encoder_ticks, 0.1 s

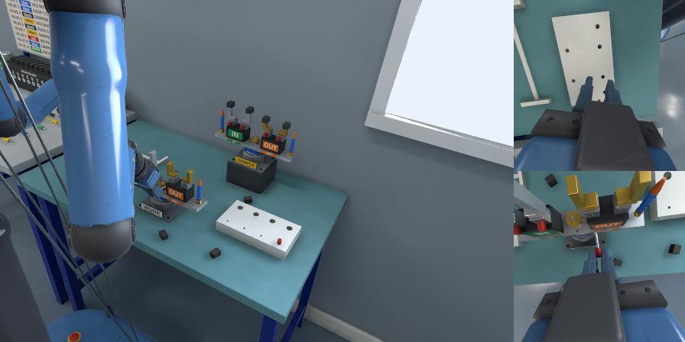R joints -42 -35 126 -20 -67 42, 294 -120 135, 50 2 -86, 6 -100 1, 11. L joints 25 3 92 15 -108 -129, 399 304 104, -10 -32 -94, -96 29 0, 25. Torso joints 837. Base. Camera -327 -715 779, 77 34 -55, 46 -88 10
1570,1645,3477,1816,1280,2530,11,2335,2087,3092,2222,816,579,25,837,0,0,2048

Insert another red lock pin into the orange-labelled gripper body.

1535,1648,3451,1737,1327,2633,0,2335,2086,3093,2222,816,578,25,837,0,0,2048
